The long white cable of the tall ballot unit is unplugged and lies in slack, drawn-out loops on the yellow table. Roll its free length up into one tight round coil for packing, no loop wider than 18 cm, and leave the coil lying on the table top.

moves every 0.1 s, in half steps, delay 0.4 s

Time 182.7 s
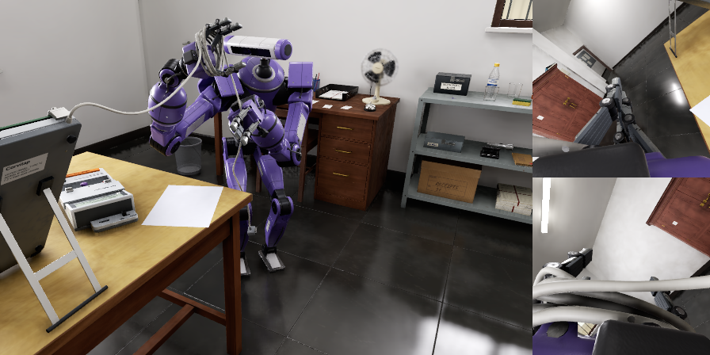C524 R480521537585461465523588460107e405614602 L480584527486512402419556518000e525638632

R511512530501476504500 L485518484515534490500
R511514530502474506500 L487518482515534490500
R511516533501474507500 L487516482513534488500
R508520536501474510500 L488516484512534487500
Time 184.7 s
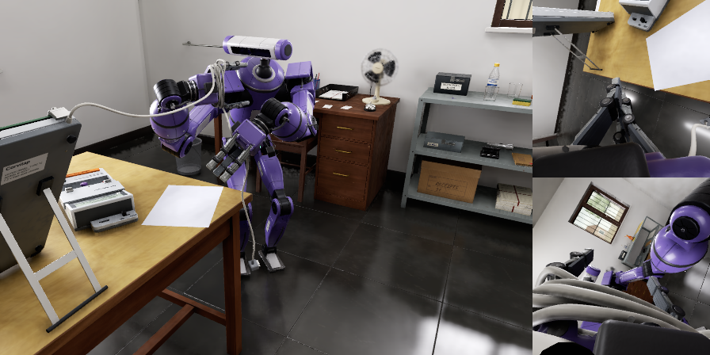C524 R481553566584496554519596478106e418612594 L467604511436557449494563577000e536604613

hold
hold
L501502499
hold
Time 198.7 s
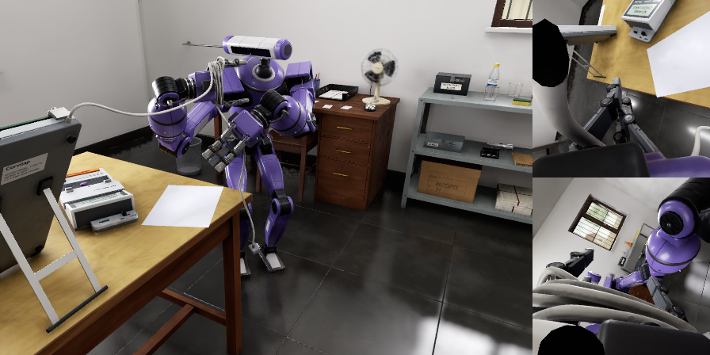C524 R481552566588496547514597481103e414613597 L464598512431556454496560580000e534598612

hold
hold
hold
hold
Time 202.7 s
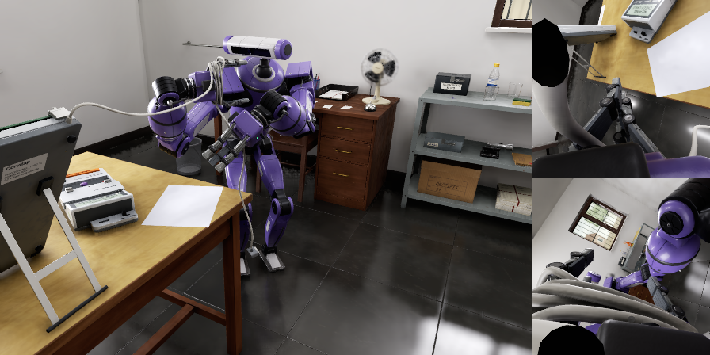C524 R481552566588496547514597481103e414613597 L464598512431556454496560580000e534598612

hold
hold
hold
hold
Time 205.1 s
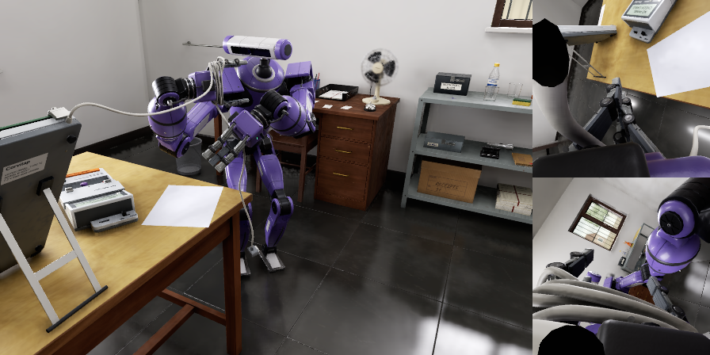C524 R481552566588496547514597481103e414613597 L464598512431556454496560580000e534598612

hold
R502490493502504496500 L492504512509498513500
R503482482505508490500 L484508525515494526500
R504480478505510488500 L483510529518492532500
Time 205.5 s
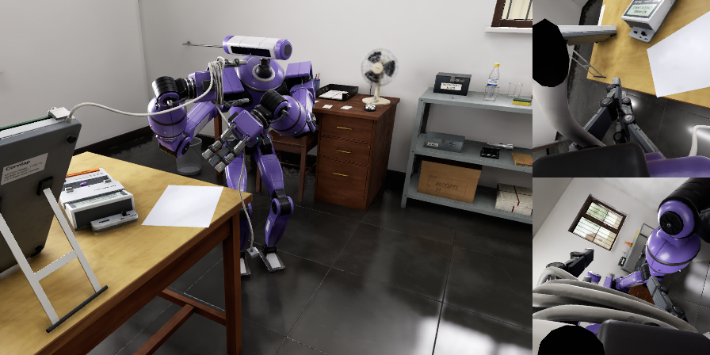C524 R481552566588496547514597481103e414613597 L464598512431556454496560580000e534598612

R504480478505510488500 L484506527518494532532
R504478478506510489500 L484504527518494532500
R504478478506510489500 L481504527518494532500
R504478478505510488500 L481504527517494531500
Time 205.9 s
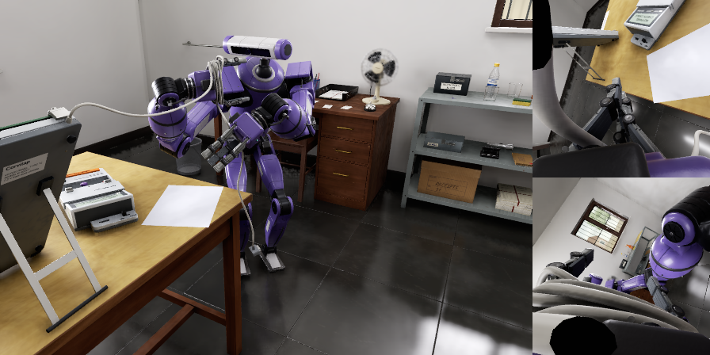C524 R481550565589492544517597482103e415614596 L462599515427552456489555583000e534604613

R503480479505510488500 L484502525517494531500
R503480479506510489500 L486502526518494532500
R504480478506510489500 L486500526518492532500
R504478478505510488500 L484500525517494531500
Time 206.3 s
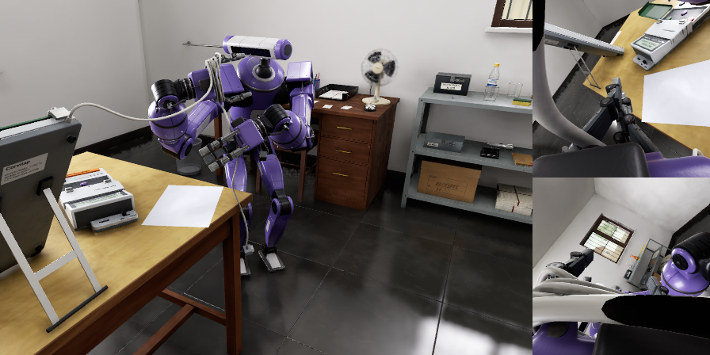C524 R482545560591482537525596485103e417615596 L458600521418538457472539588000e533616618

R503478479505510488500 L486500523517494531500
R503480479505510488500 L486498523518494532500
R504480480505508490500 L487498522515494529500
R502486487503506495500 L492498512510496518500
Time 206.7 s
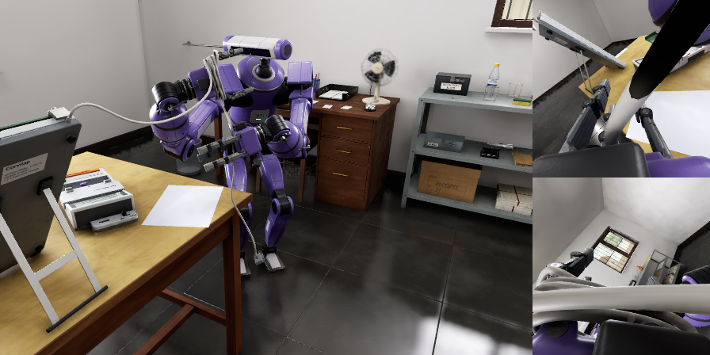C524 R483541555592472529532594488103e419617596 L455601526413523457460519590032e530628624

L498500504
hold
hold
hold
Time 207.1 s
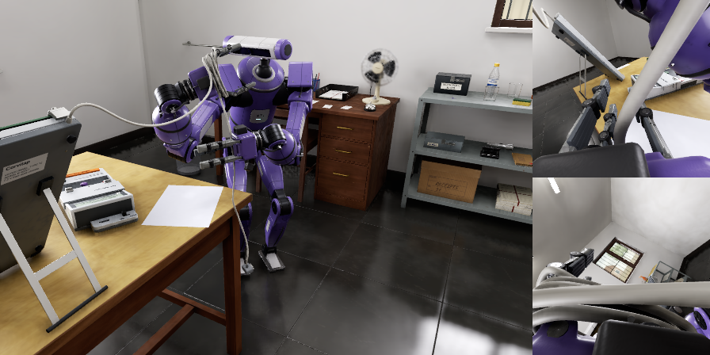C524 R484537550590463522540591489103e422619596 L452600531411508454454498589032e524637631

hold
hold
hold
hold
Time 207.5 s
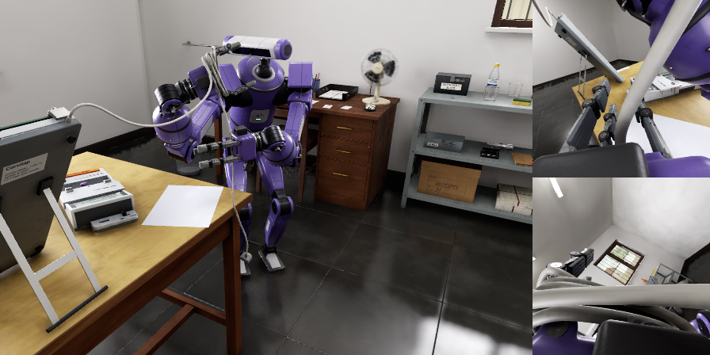C524 R484536549590462520541591488103e422619596 L452600532412506454454495588032e524638632

hold
hold
hold
hold
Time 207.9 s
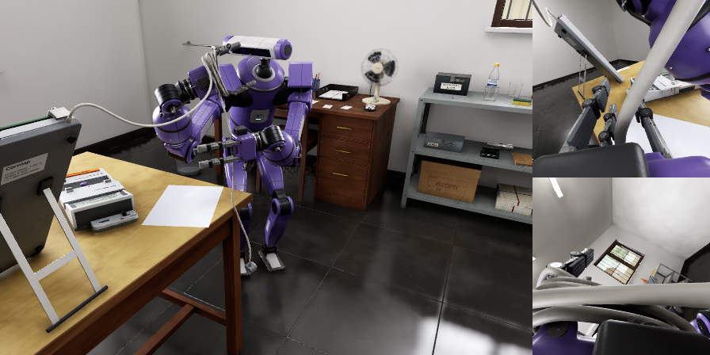C524 R484536549590462520541591488103e422619596 L452600532411506454454495588032e524638632

hold
hold
hold
hold
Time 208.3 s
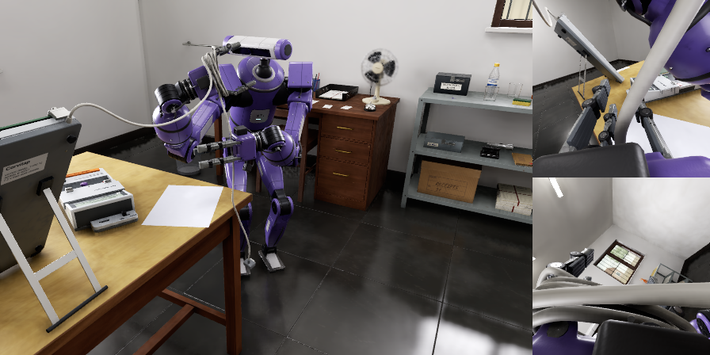C524 R484536549590462520541591488103e422619596 L452600532411507454454495588032e524637632

hold
hold
hold
hold
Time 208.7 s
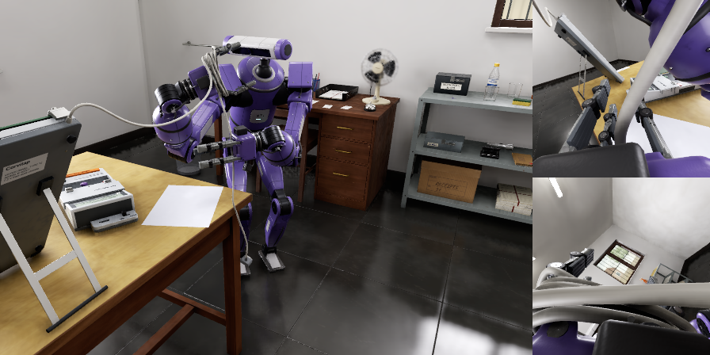C524 R484536549590462520541591489103e422619596 L452600532411506454454495588032e524637632

hold
hold
hold
hold
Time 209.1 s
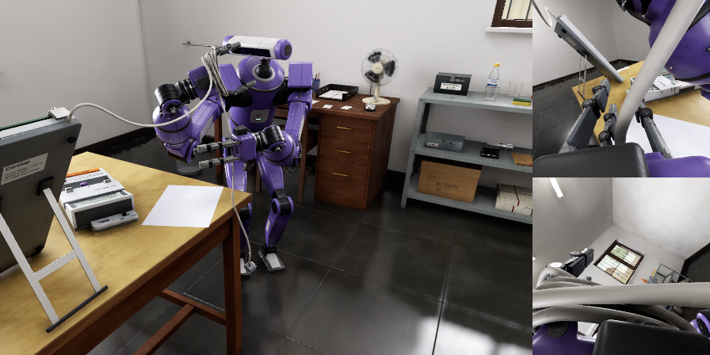C524 R484536549590462520541591488103e422619596 L452600532411507454454495588032e524638632

hold
hold
hold
hold
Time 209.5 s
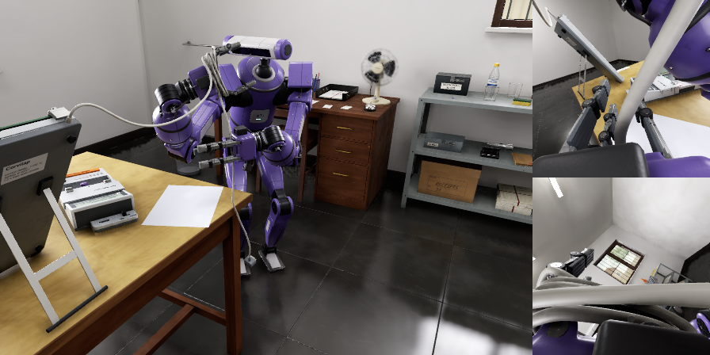C524 R484536549590462520541591488103e422619596 L452600532411507454454495588032e524637632

hold
hold
hold
hold
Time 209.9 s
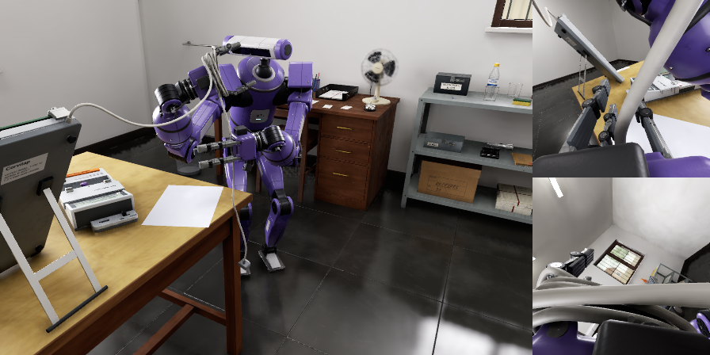C524 R484536549590462520541591488103e422619596 L452600532411506454454495588032e524637632

hold
hold
hold
hold
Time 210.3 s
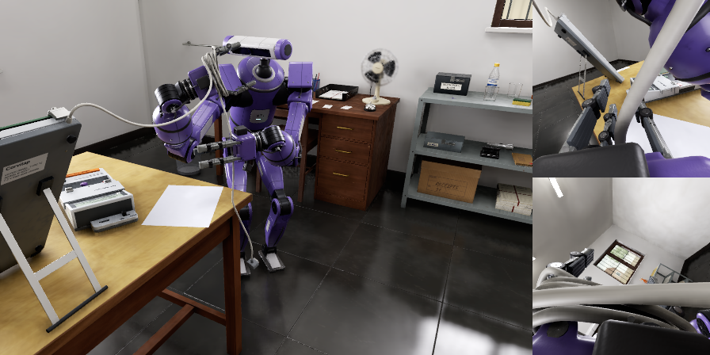C524 R484536549590462520541591488103e422619596 L452600532411507454454495588032e524637632

hold
hold
hold
hold
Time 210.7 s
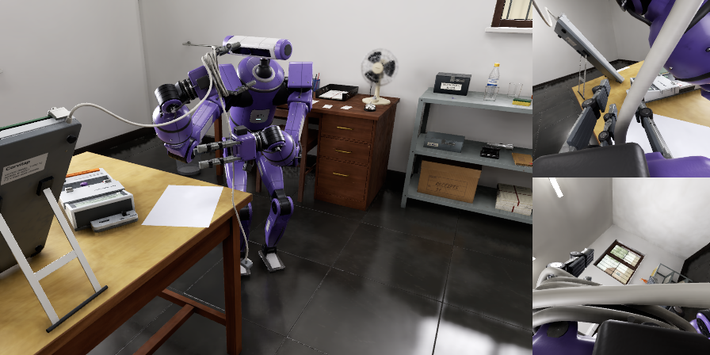C524 R484536549590462520541591488103e422619596 L452600532411506454454495588032e524637632

hold
hold
hold
hold
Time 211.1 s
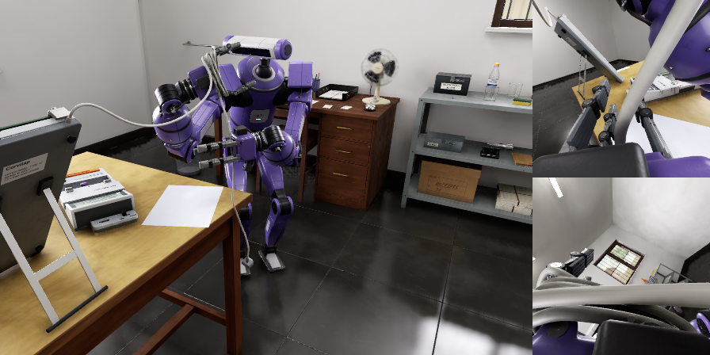C524 R484536549590462520541591488103e422619596 L452600532411506454454495588032e524637632

hold
hold
hold
hold
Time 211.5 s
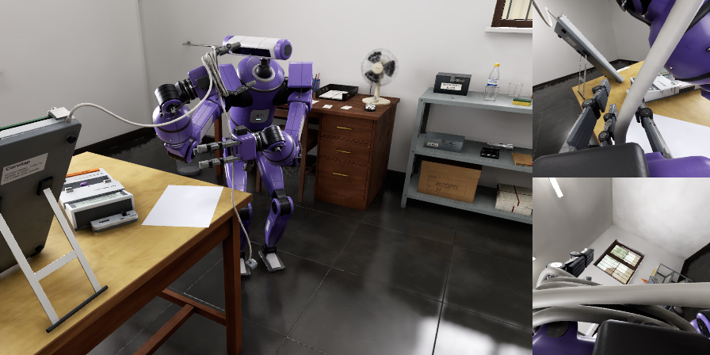C524 R484536549590462520541591488103e422619596 L452600532411506454454495588032e524637632

hold
hold
hold
hold
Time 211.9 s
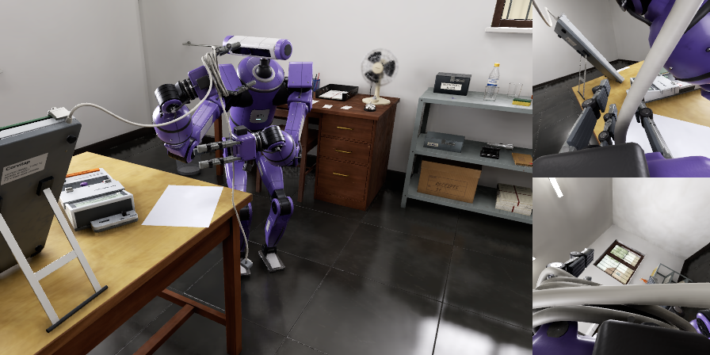C524 R484536549590462520541591488103e422619596 L452600532411507454454495588032e524637632

hold
hold
hold
hold
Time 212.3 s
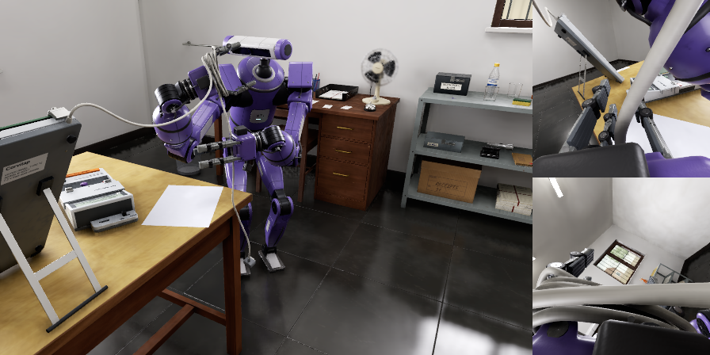C524 R484536549590462520541591488103e422619596 L452600532411506454454495588032e524637632

hold
hold
hold
hold
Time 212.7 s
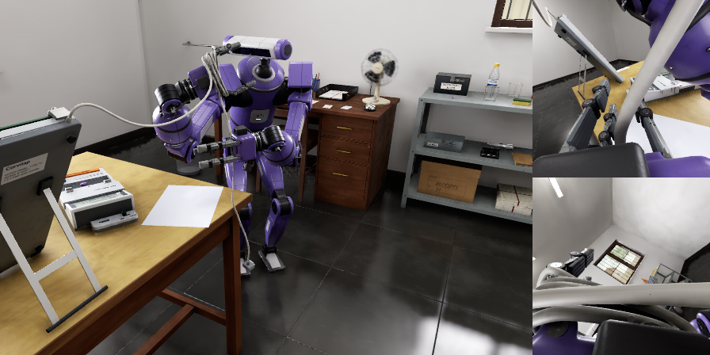C524 R484536549590462520541591488103e422619596 L452600532411507454454495588032e524637632

hold
hold
hold
hold
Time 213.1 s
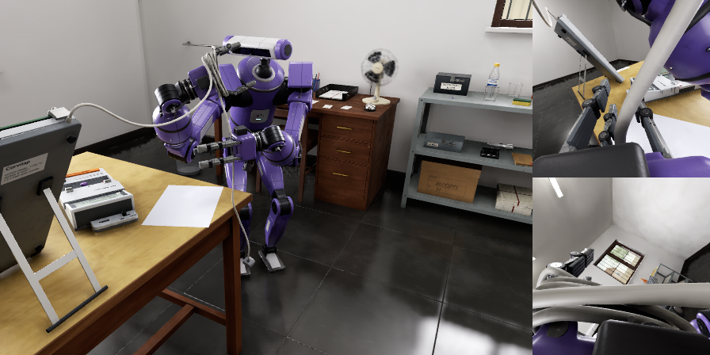C524 R484536549590462520541591488103e422619596 L452600532411507454454495588032e524637632

hold
hold
hold
hold
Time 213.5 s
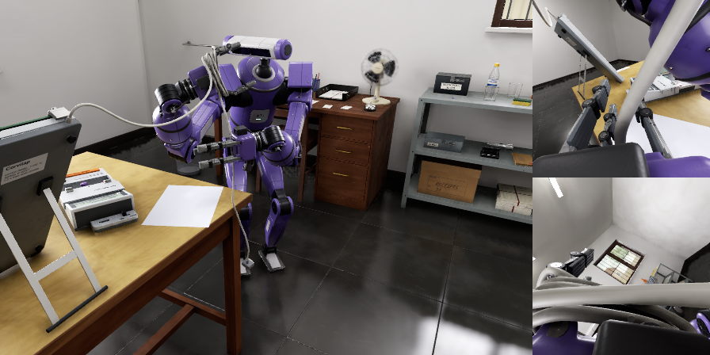C524 R484536549590462520541591488103e422619596 L452600532411506454454495588032e524637632

hold
hold
hold
hold
